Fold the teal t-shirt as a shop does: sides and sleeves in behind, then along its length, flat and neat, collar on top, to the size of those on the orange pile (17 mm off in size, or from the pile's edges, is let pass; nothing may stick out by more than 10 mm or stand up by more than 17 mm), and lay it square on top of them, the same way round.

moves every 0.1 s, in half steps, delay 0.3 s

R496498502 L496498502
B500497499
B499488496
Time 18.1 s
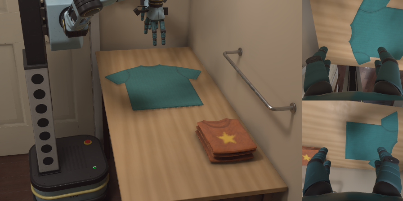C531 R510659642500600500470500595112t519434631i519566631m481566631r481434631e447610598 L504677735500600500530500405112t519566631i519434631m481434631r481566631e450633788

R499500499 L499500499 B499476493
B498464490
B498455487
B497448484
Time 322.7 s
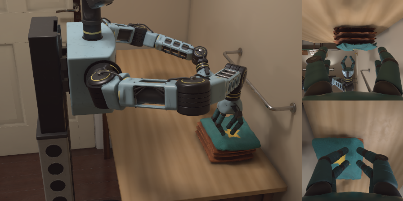C531 R576706543500600500402500481017t519483631i519517631m481517631r481484631e534636480 L571712609517547413598500519112t519566631i519434631m481434631r481566631e488671674

R508526512
R506528511
R505530507
R503530505
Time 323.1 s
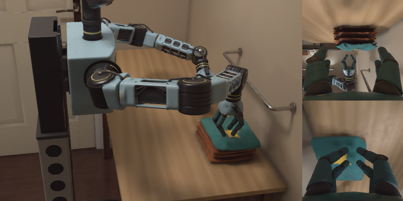C531 R577709545500600500402500481017t519483631i519517631m481517631r481484631e535638483 L571712609517547413598500519112t519566631i519434631m481434631r481566631e488671674

R502530504
R499532501
R499532501
R499526499
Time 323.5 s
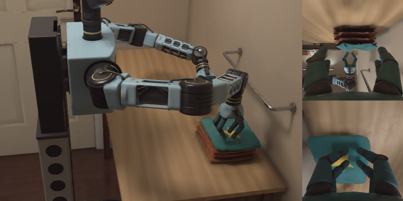C531 R579714546500600500402500481017t519483631i519517631m481517631r481484631e536640485 L571712609517547413598500519112t519566631i519434631m481434631r481566631e488671674

R499522499
hold
hold
hold
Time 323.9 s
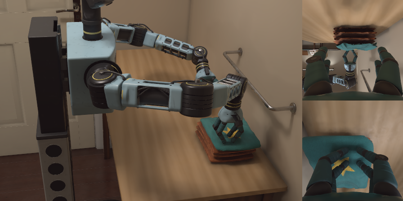C531 R579719546500600500402500481017t519483631i519517631m481517631r481484631e537642486 L571712609517547413598500519112t519566631i519434631m481434631r481566631e488671674

hold
R500504500
R499506499
R499508499
R499508499
hold
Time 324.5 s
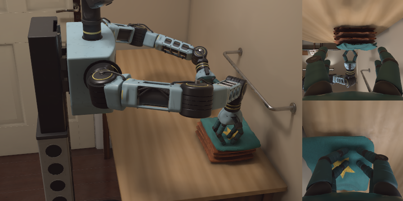C531 R579719546500600500402500481017t519483631i519516631m481517631r481484631e537642486 L570712609517547413598500519112t519566631i519434631m481434631r481566631e488671674

R500508500
R500510500
hold
hold
hold
R499510499
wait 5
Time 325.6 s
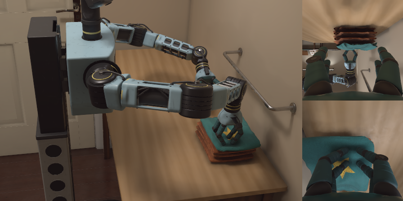C531 R579720546500600500402500481017t519483631i519516631m481516630r481484631e537643486 L570712609517547413598500519112t519566631i519434631m481434631r481566631e488671674

hold
R500512500
hold
R499510499
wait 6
R500506500
R500500500
R500490500
R499480499
R499470499
R499464499
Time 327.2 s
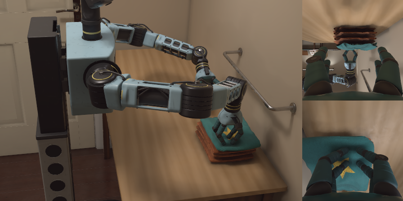C531 R579719546500600500402500481017t519483631i519516631m481517631r481484631e537643486 L571712609517547413598500519112t519566631i519434631m481434631r481566631e488671674

R499462499
R497462500
R497462500
R497466500
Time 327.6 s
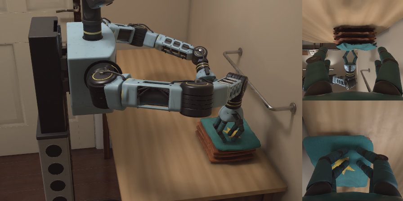C531 R579715546500600500402500481017t519483631i519517631m481517631r481484631e536640485 L571712609517547413598500519112t519566631i519434631m481434631r481566631e488671674

hold
R499488499
hold
hold
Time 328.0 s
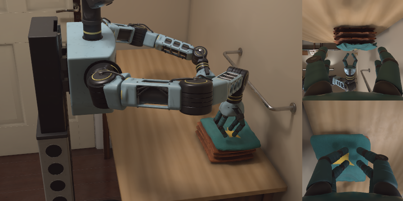C531 R579709547500600500402500481017t519483631i519517631m481517631r481484631e536638484 L571712609517547413598500519112t519566631i519434631m481434631r481566631e488671674

R499490499
R496482499
R496478499
R496480499
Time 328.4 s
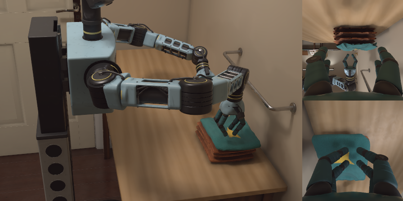C531 R579709546500600500402500481017t519483631i519517631m481517631r481484631e536638484 L571712609517547413598500519112t519566631i519434631m481434631r481566631e488671674

hold
R499492499
hold
hold
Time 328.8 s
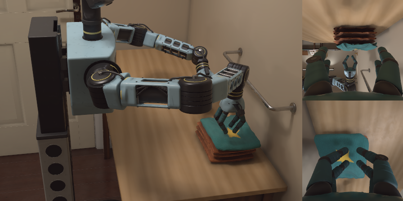C531 R579706546500600500402500481017t519483631i519517631m481517631r481484631e536637484 L571712609517547413598500519112t519566631i519434631m481434631r481566631e488671674

hold
R491494498t500494500i500506500m500506500r500493500 L490492502503500500500
R486486495t500482500i500518500m500517500r500482500 L483484504504500501500
R474476490t500471500i500529500m500529500r500471500 L471474509509500502500
R464468487t500465500i500537500m500536500r500463500 L461466511513500503500
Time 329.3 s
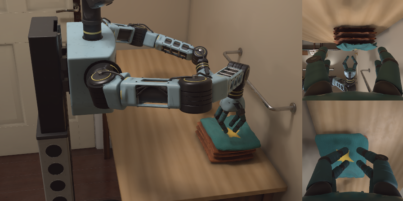C531 R579705546500600500402500481019t519482631i519517631m481518631r481483631e536637484 L570712609517547414598500519112t519566631i519434631m481434631r481566631e488671675

R455464484t500468500i500535500m500535500r500465500 L450458511519500503500
R448462480i500525499 L443456513521500503500
R445462478t500489499m500514499r500487499 L438454512523500504500
R443464474m500505499r500495499 L435456509524502506500
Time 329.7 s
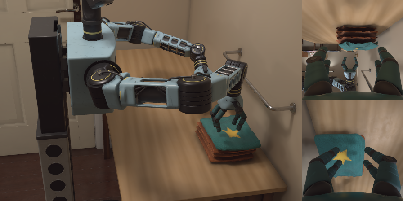C531 R575702545500600500402500481081t519450632i519547632m481547632r481453632e534635480 L566708610517552416598500520112t519566631i519434631m481434631r481566631e484666679

R442466472 L434460508526502507500
R442468469 L432460507529502507500
R442470469 L431462505529502507500
R440470468 L428464503532502507500
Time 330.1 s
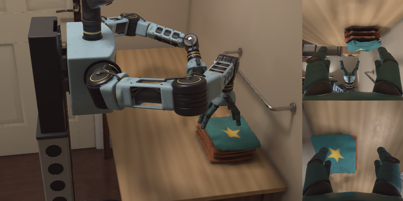C531 R566696541501600500402501481112t519434631i519566631m481566631r481435631e530633473 L556701612516563424598499520112t519566631i519434631m481434631r481566631e477659684

R439472467 L426466501532502507500
R438474464500500503500 L428468500533502508500
R441478464e464496460 L431472500533500508500
R446482465 L436474497532500507500
